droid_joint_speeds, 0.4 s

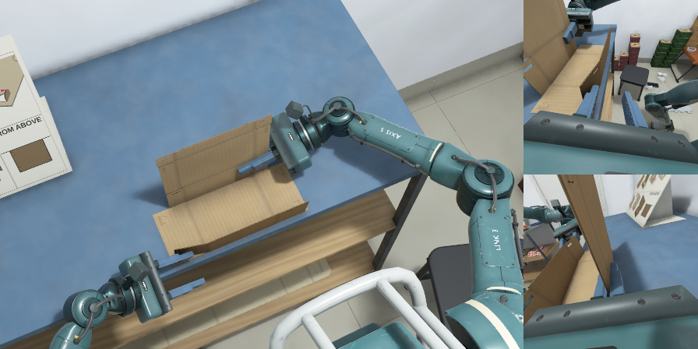R joints 73 34 -87 66 -18 57 -97, 563 -41 57, -1 98 -22, 100 2 3, 1. L joints 39 62 -52 111 -56 47 -81, 419 122 30, 11 -91 -40, -97 -2 -23, 42. Torso joints 265. Base. Camera 2 177 1262, 40 -18 -90, -40 -92 1

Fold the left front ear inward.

[0.00, 0.00, 0.00, 0.00, 0.00, 0.00, 0.00, 1.00, 0.20, -0.26, -0.08, -0.19, -0.16, 0.05, 0.18, 0.61, 0.000, 0.000, 0.000, 0.000]
